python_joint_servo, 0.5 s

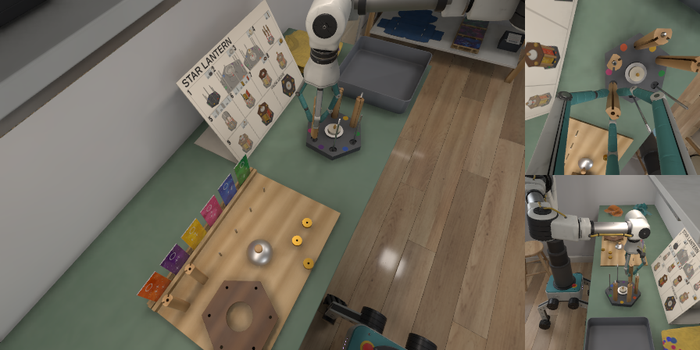R joints 78 74 -84 86 -92 82 19, 501 -453 104, 0 3 -100, -99 13 1, 16, tips 0 -14 199, 13 7 199, -13 8 199. Torso joints 370. Base. Camera 312 67 706, 33 -41 -85, -86 -51 -8
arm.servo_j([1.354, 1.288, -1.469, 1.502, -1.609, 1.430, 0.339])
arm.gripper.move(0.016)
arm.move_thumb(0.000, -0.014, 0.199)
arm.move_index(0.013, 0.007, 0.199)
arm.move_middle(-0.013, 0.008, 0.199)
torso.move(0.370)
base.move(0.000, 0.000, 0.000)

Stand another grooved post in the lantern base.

arm.servo_j([1.326, 1.279, -1.478, 1.493, -1.617, 1.388, 0.340])
arm.gripper.move(0.002)
arm.move_thumb(0.000, 0.000, 0.195)
arm.move_index(-0.007, -0.004, 0.190)
arm.move_middle(0.008, -0.004, 0.190)
